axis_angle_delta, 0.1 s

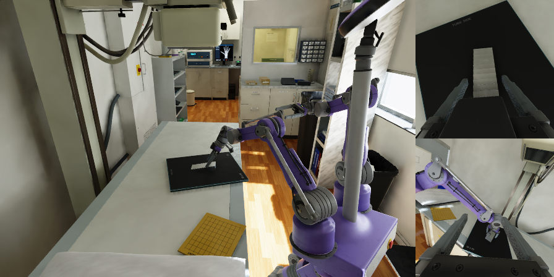R 369 -207 389, 34 94 -7, 91 -31 25, 80. L 666 93 59, 35 35 -87, 70 -71 0, 80. Camera -346 917 775, 71 -58 -39, -63 -77 -1

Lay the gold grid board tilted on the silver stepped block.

right position: 0.0 0.0 0.0
left position: -1.3 -0.2 3.7; rotation: -0.16 -0.29 0.95 1.1; gripper: 8.0
